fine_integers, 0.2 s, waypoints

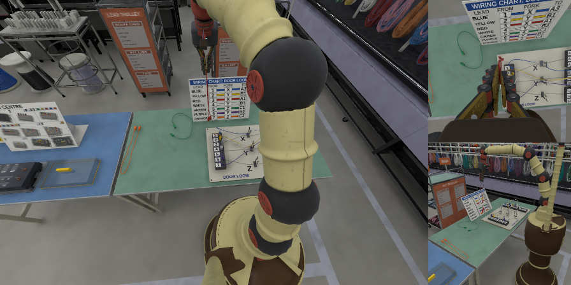R 689 68 492, 17 -3 -98, -20 -98 0, 2. Base. Head -13 57. Camera 48 177 895, 52 -12 -84, -22 -98 0
68874,6842,49247,31013,-3134,2710,244,0,0,0,-2190,9986

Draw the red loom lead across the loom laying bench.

65643,8029,46794,30401,-6057,2654,0,2,3,0,-2193,9986
